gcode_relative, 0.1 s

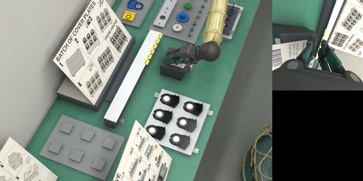R 696 -287 119, 67 -39 -63, 57 -28 77, 16. Base. Camera 828 912 1716, 2 -54 -84, -100 3 -4

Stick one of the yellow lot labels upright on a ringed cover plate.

G91 G1 X0.1 Y-26.9 Z1.1 A-1.2 B-2.0 C-0.1 S15.7
